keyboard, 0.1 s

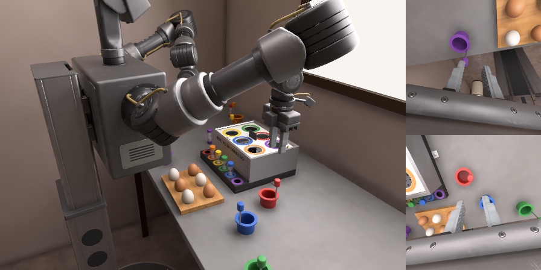R 215 414 781, 0 100 1, 43 0 -90, 33. L -124 470 1063, -32 95 1, -4 0 -100, 33. Base. Camera 1459, -1 43 90, 100 2 0

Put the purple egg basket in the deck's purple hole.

L> a17 f4 w5 j3
